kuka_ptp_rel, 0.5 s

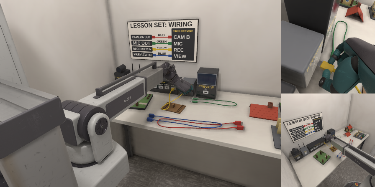R joints -3 87 175 -35 -66 105, 810 -52 38, 41 11 -91, 10 -99 -7, 0, tips 18 34 105, 19 60 103, 7 32 70, -8 29 64, -17 31 56. Torso joints 580. Base. Camera -276 -492 596, 73 54 -43, 56 -82 -8

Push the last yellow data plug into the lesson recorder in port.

PTP_REL {A1 -0.01, A2 -0.01, A3 -1.5, A4 0.00, A5 0.00, A6 0.01}
SET_thumb({thumb_x -1.5, thumb_y -8.2, thumb_z 5.2})
SET_index({index_x -1.7, index_y 5.6, index_z 4.7})
